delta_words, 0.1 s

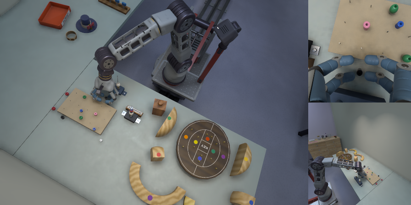R -136 953 429, -8 94 -34, -98 0 22, 19, tips 18 -17 131, 18 17 130, -18 17 130, -18 -17 131. Base. Camera 1781, 11 91 41, 99 -12 0

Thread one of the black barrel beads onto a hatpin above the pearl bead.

R down 8 close 1t500500499i500500500m500500500r500500500
